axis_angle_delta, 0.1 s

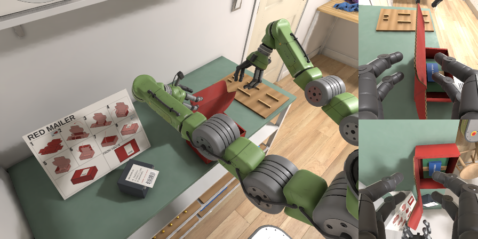R 631 -228 1040, 9 48 -87, -99 13 -3, 44, tips 18 -30 146, 18 29 147, -18 30 146, -18 -30 147. L 678 42 1065, -10 -82 -57, -100 7 7, 48, tips 18 32 147, 18 -32 147, -18 -32 147, -18 32 147. Base. Camera 161 537 1703, 53 -43 -73, -63 -77 0

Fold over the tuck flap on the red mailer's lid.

right position: 0.8 -0.7 0.4; rotation: 0.14 -0.42 0.89 3.9; gripper: 4.4; index: 0.0 0.0 0.0; middle: 0.0 0.0 0.0; ring: 0.0 0.0 0.0
left position: -0.1 -0.8 -0.7; rotation: -0.69 -0.68 0.26 0.1; gripper: 4.8; thumb: 0.0 0.0 0.0; index: 0.0 0.0 0.0; middle: 0.0 0.1 0.0; ring: 0.0 0.0 0.0
base: 0.0 0.0 0.0
